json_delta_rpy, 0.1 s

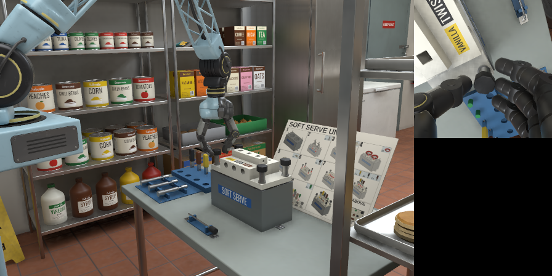R 672 -75 204, 0 0 -100, -75 66 0, 31, tips 0 -28 176, 30 24 178, 0 27 179, -30 25 178. Base. Camera -203 -892 527, 69 68 -23, 70 -72 -3

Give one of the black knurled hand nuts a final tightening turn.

{"arm": {"position": {"x": 0.1, "y": -0.1, "z": -0.4}, "grip": 0.15, "thumb": {"thumb_x": 0.0, "thumb_y": 3.5, "thumb_z": 0.0}, "index": {"index_x": 0.0, "index_y": 3.3, "index_z": 0.1}, "middle": {"middle_x": 0.0, "middle_y": 1.8, "middle_z": -0.7}, "ring": {"ring_x": 0.0, "ring_y": -3.7, "ring_z": 0.0}}}
